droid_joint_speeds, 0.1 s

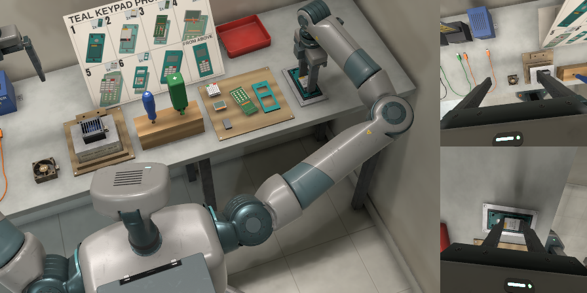R joints 132 77 -115 95 -79 106 -72, 493 -582 33, 0 0 -100, -100 0 0, 52. L joints 146 26 -124 76 138 -100 39, 580 212 264, 0 0 -100, 0 -100 0, 128. Torso joints 459. Base. Camera -477 -65 1286, 55 -13 -83, -31 -95 -6

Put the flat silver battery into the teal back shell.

[-0.02, 0.01, 0.00, 0.00, -0.01, -0.02, -0.01, 0.63, 0.00, 0.00, 0.00, 0.00, 0.00, 0.00, 0.00, 0.00, 0.000, 0.000, 0.000, 0.00]
